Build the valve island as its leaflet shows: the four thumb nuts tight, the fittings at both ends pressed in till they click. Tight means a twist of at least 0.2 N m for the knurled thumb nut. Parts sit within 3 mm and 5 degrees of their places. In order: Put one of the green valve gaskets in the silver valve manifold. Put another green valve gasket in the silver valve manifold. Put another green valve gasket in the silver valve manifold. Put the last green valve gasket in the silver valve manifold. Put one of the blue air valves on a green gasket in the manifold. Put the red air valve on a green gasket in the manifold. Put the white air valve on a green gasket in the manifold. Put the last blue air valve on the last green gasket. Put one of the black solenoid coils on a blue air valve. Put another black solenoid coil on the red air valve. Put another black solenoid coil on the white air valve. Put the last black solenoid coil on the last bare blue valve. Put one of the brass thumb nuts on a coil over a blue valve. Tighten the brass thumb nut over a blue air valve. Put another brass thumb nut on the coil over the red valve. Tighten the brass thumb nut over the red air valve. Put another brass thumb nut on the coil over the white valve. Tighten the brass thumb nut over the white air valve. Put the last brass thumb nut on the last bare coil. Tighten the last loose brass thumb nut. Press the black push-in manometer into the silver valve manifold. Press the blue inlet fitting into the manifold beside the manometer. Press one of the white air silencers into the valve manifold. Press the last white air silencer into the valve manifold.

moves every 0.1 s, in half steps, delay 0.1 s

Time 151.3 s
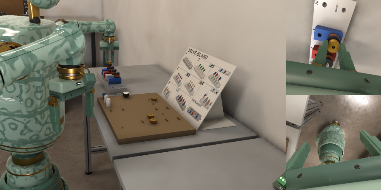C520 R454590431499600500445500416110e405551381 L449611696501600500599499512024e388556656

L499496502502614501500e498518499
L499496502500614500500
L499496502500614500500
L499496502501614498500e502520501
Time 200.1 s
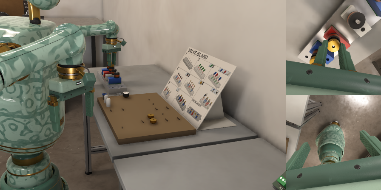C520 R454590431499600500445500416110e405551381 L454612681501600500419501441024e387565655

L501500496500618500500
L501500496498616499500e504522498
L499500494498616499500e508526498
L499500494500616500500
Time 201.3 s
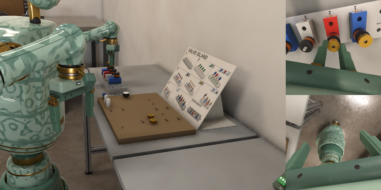C520 R454590431499600500445500416110e405551381 L454612680501600500512500599036e390578653

L500500500500500500500
L500500500500492500500
L498498499500454500500e493494500
L498498499500412500500
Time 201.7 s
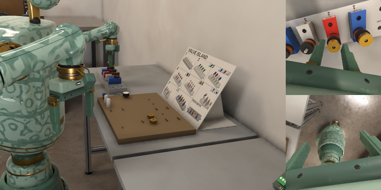C520 R454590431499600500445500416110e405551381 L454612680500600499506501600036e390577654

L500500500500394500500e489480502
L499500502501392498500
L500498500500392500500e493478503
L500498500500392500500
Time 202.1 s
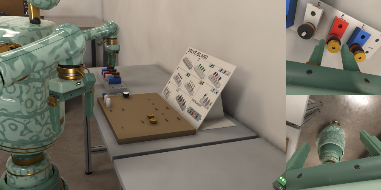C520 R454590431499600500445500416110e405551381 L454612680501600500433501574036e388572654

L500498500500392500500e496482502
L500500500500392500500
L500500500500392500500e494482501
L498498499500392500500
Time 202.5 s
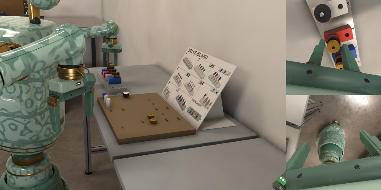C520 R454590431499600500445500416110e405551381 L454612680501600500400501501036e387568655

L498498499500390500500e494484501
L500500500500392500500
L502500501500392500500
L499500502500392500500e497484501
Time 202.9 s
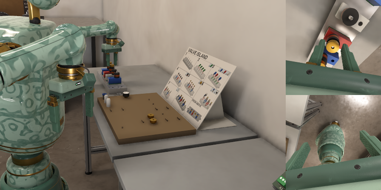C520 R454590431499600500445500416110e405551381 L454612680501600500432500427036e387563655

L498498499500392500500
L498498499500392500500e496484499
L500500500500392500500
L500500500501392498500e500486500
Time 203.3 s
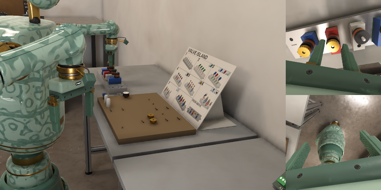C520 R454590431499600500445500416110e405551381 L454612680500600500508500400036e386559655

L500500500500392500500
L500498500498392499500e500486500
L500498500498392499500
L498500499500396500500
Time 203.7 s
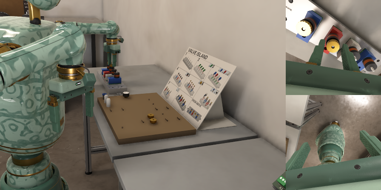C520 R454590431499600500445500416110e405551381 L454611680500600500573500431036e386557655

L498500499500422500500e500492500
L500498500501452498464
L500498500501478498500
hold
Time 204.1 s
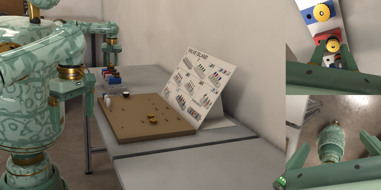C520 R454590431499600500445500416110e405551381 L454611681501600501599499484025e386554655

hold
hold
hold
L500500500500546500500
L500500500500592500500e502516501
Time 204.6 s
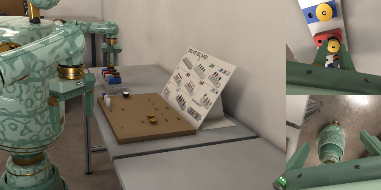C520 R454590431499600500445500416110e405551381 L454611681501600501596499473024e386554655

L500500500500606500500
L501500498500606500500e502518501
L501500498500606500500
L501500498500608500500e500518500
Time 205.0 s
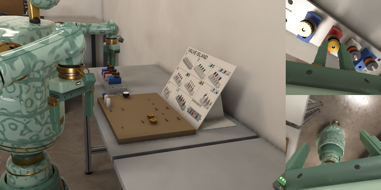C520 R454590431499600500445500416110e405551381 L454611681501600500546500411024e386558655

L501500498500608500500
L501500498502608501500e504520501
L501500498502608501500
L501500498500608500500
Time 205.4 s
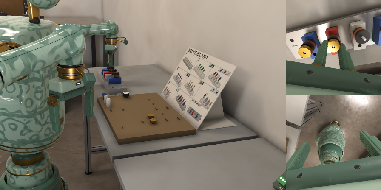C520 R454590431499600500445500416110e405551381 L454612681501600500466500406024e386562655

L499500497500608500500e500520500
L499500497500608500500
L499500497500608500500e502520497
L499500497500608500500
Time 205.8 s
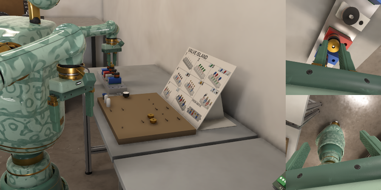C520 R454590431499600500445500416110e405551381 L454612681501600500408501461024e387566655

L499500497500606500500e502522497
L499500497500606500500
L499500497500608500500e504518498
L499500497500606500500
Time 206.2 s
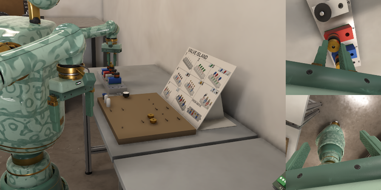C520 R454590431499600500445500416110e405551381 L454612681501600500405501531024e387569655

L499500497500592500500e502520497
L499500497500574500500
L499500497500552500500
L499500497500534500500e501510498
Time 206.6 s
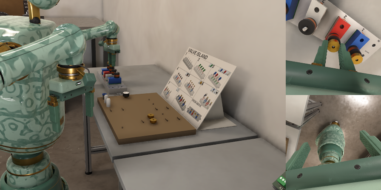C520 R454590431499600500445500416110e405551381 L454612680501600500444501583024e388573654

L499500497500520500500
hold
hold
L500498500500500500500
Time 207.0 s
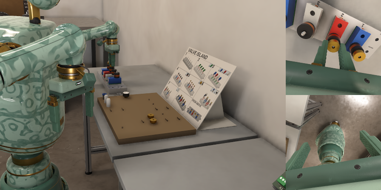C520 R454590431499600500445500416110e405551381 L454612680501600500451500587024e389574654

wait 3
L500498500500500500514
hold
hold
L498500499
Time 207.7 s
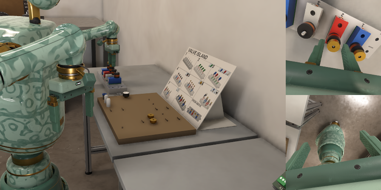C520 R454590431499600500445500416110e405551381 L454612680501600500451500587038e389574654

hold
L501488496500502500500
L502474489
L514472461500498500500
L530478426500496500503
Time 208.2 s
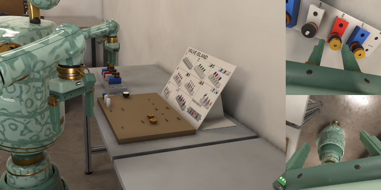C520 R454590431499600500445500416110e405551381 L456608676501600500451500587038e389571655

L539488401500494500500e516484505
L544496386497492501500e529486507
L545498381497492501500
L546500379498492499500
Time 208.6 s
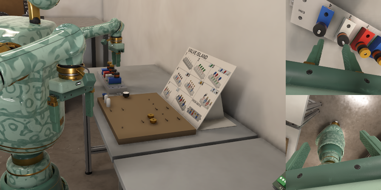C520 R454590431499600500445500416110e405551381 L465606653501600500446500584041e394567656

L546502379498492499500
L546502379497490501500
L546506379497490501500
L546508379498492499500
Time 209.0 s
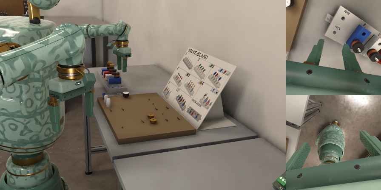C520 R454590431499600500445500416110e405551381 L476607627500600500440500580041e410559657

L546510379498492499500
L545512381498492499500e609464473
L546514379498492499500e611462463
L545514381498492499500e615468446
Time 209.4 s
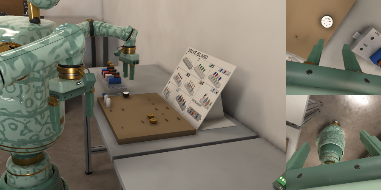C520 R454590431499600500445500416110e405551381 L485609604500600500436500577041e428554654

L547514382498492499500e612476435
L548514381498492499500e607480425
L546514379498492499500e598482416
L546512379497492498500
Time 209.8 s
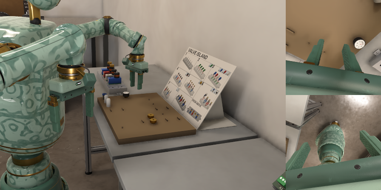C520 R454590431499600500445500416110e405551381 L495612578499600500432499573041e453548640

L546514379497492498500
L547516382499490497500
L543514387499492497500
L541510395497494498500
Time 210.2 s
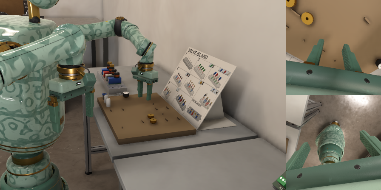C520 R454590431499600500445500416110e405551381 L506616549500600500427500568041e475547612

L530508422498494499500
L520506451499496497500
L511502476
hold
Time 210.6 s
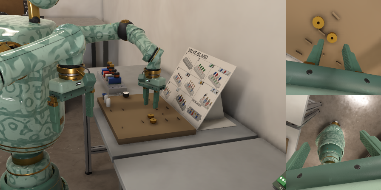C520 R454590431499600500445500416110e405551381 L511618536500600500425500566041e479548600

L501498498
hold
L500500500500496500500
L499504502500468500500
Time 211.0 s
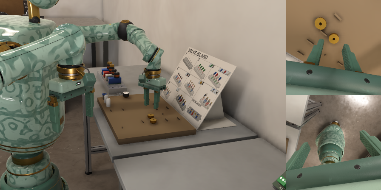C520 R454590431499600500445500416110e405551381 L511618536500600499424501565041e479548600

L499510502500434500500e501480491
L500514500500412500500
L500516500500404500500
L500524500500428500500
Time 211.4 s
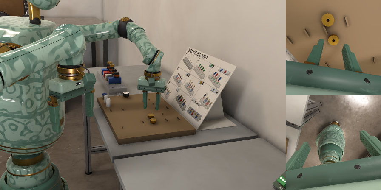C520 R454590431499600500445500416110e405551381 L511621536501600499401501510041e479544598

L497536501500464500500
L497536501500488500500
L499528502500498500460
L500514500498500499500
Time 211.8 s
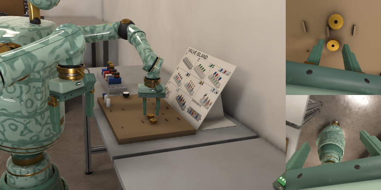C520 R454590431499600500445500416110e405551381 L511628536500600500400500493026e480547597

hold
L500506500
hold
hold
L500490500
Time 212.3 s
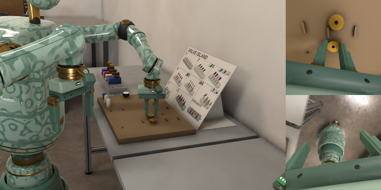C520 R454590431499600500445500416110e405551381 L511628536501600499400501493025e480548597

L499472502
L496444509500496500500
L490426522500486500500
L477440557502458501500
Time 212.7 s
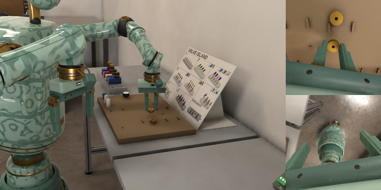C520 R454590431499600500445500416110e405551381 L510617538501600499401501488025e478541600

Re498500499 L463464588502428501500e457446572
L457478608499414502500e446452586
L453482615501410503500e436464594
L452484617501410503500e429496604
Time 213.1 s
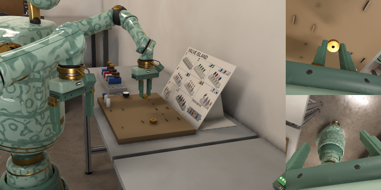C520 R454590431499600501445500416110e405551381 L502612560502600499425500434025e466531619

L452484617501410503500e421522609
L453484618501410503500e412536605
L453484618502410501500e405544593
L452484617502408501500e400558583
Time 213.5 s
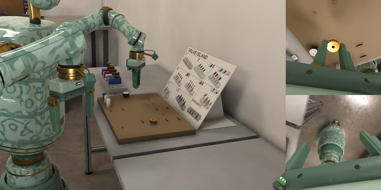C520 R454590431499600501445500416110e405551381 L493609583501600498475499403025e452536637

L453486615501410503500e393560571
L453486618502410504500e393560557
L452486617502408504500
L452488617503408502500
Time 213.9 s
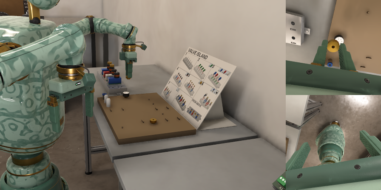C520 R454590431499600501445500416110e405551381 L481605611501600498550498413025e423553655

L452488617502410501500
L452490619502410501500
L452494619502408504500
L452496619502408504500
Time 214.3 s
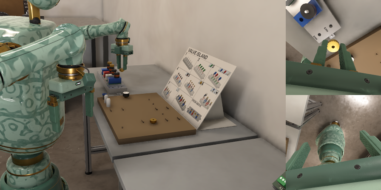C520 R454590431499600501445500416110e405551381 L471603637501600498594499465025e403566657

L453498618503412502500e436506496
L454500609502418501500e443488496
L461502596502426501500e456482497
L473510566502448501500e473488497
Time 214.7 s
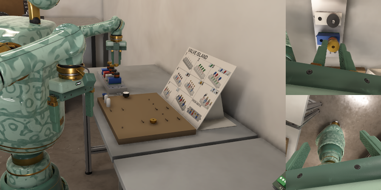C520 R454590431499600500445500416110e405551381 L461603660500600498597500526025e391565656

L486518536503470499500
L493512514503486499500
hold
hold
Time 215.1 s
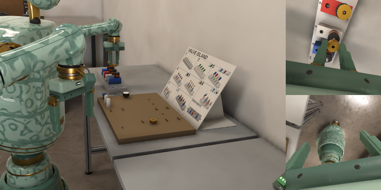C520 R454590431499600500445500416110e405551381 L459606665500600500592500539025e389565655

hold
L499500502
L501504503
L501506503
L499508502
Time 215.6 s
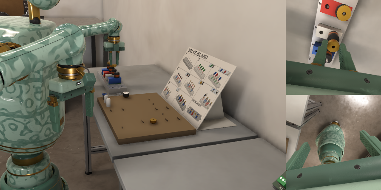C520 R454590431499600500445500416110e405551381 L459607665500600500592500539025e389565655

L499510502
L500510500
L500510500
L500508500
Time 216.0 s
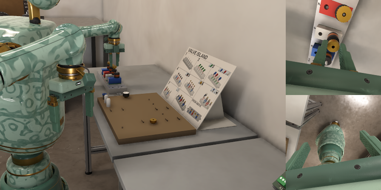C520 R454590431499600500445500416110e405551381 L459609665500600500592500539025e389566655

L498504499
hold
hold
L500500500500508500500
L501500498500546500500e501512498
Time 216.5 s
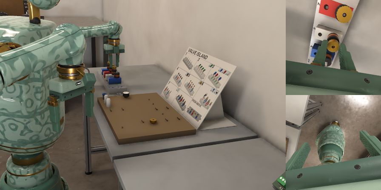C520 R454590431499600500445500416110e405551381 L459610666500600500592500539025e388566655

L501500498500588500500
L501500498500608500500e504520498
L501500498500612500500
L501500498500612500500e507524497
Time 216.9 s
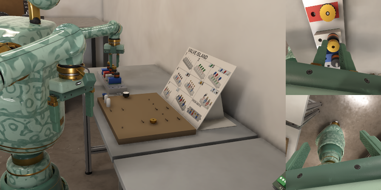C520 R454590431499600500445500416110e405551381 L459610666500600500597500474025e389570655

L501500498500610500500
L501500496500610500500e507522497
L499500497500610500500e509524497
L501500496500610500500
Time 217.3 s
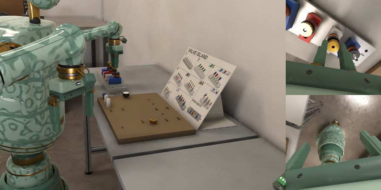C520 R454590431499600500445500416110e405551381 L460610665501600500553500415025e390573654

L499500497500612500500
L499500497500612500500
L499500497500610500500e500500500
L498500496500610500500
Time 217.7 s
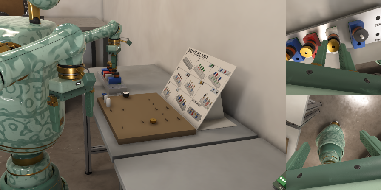C520 R454590431499600500445500416110e405551381 L460610665501600500472500404025e391577654

L498500496500612500500e500498500
L498500496500612500500
L498500496500610500500e497496501
L498500496500610500500
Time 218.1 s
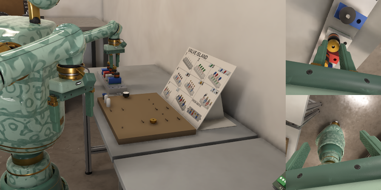C520 R454590431499600500445500416110e405551381 L459610665501600499405501468025e391576654

L498500496500612500500e500500500
L498500496500612500500
L497500498500610500500e496500499
L497500498499610502500
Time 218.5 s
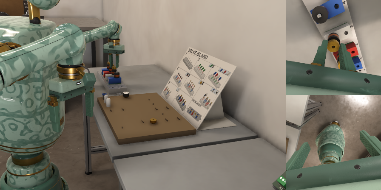C520 R454590431499600500445500416110e405551381 L459610665501600500409501541025e391577654

L498500499499610502500e499492502
L498500499500612500500
L498500499500612500500e500500500
L499500497499610502500
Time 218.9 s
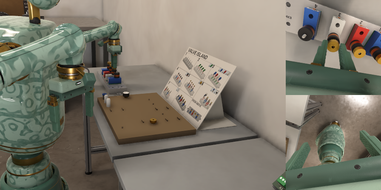C520 R454590431499600500445500416110e405551381 L459610665501600500481500598025e390576654

L499498497499604502500
L499498497498580499500
L499498497498550499510
L499498497500524500500
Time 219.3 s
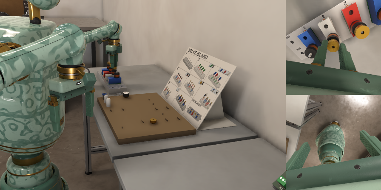C520 R454590431499600500445500416110e405551381 L459610665501600500547500588031e391578654

L498500499500498500500
L500506500498454499500
L503508499498412499500e496488502
L501506498500394500500e498482503
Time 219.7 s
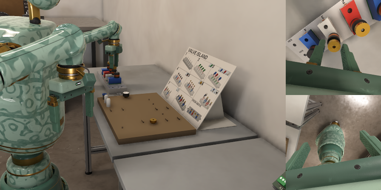C520 R454590431499600500445500416110e405551381 L459611665501600499530501595035e391577654

L501502498500392500500
L500500500500394500500e495478504
L500498500500394500500
L500498500500392500500e496482502
